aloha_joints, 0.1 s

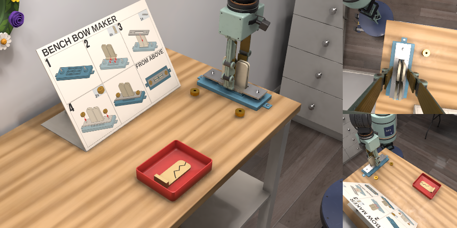R joints 33 34 123 -1 23 38, 552 -345 56, 0 0 -100, 95 32 0, 53. Torso joints 121. Base. Camera 1419 653 881, -43 -68 -60, -85 53 1
[0.582, 0.598, 2.147, -0.009, 0.396, 0.667, 0.30, 0.121, 0.000, 0.000, 0.000]

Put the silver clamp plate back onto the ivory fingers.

[0.582, 0.583, 2.146, -0.008, 0.411, 0.666, 0.25, 0.121, 0.000, 0.000, 0.000]
